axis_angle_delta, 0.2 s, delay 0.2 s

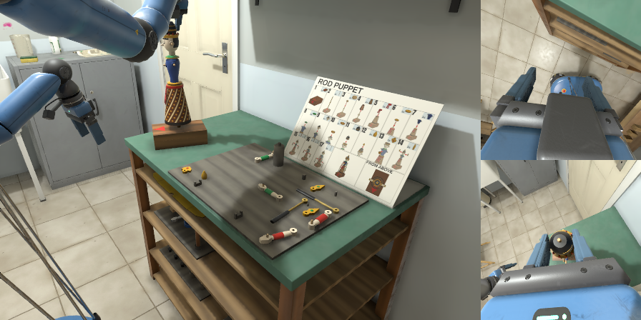R 729 140 426, 37 56 -74, 84 -54 0, 44. L 424 232 107, 25 -3 -97, -9 -100 0, 94. Base. Camera -120 -724 520, 74 50 -45, 56 -83 0

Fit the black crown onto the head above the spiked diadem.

right position: 0.0 0.0 0.2; rotation: -0.51 0.86 -0.01 0.6; gripper: 3.4
left position: 0.1 0.0 0.0
base: 0.0 0.0 0.0
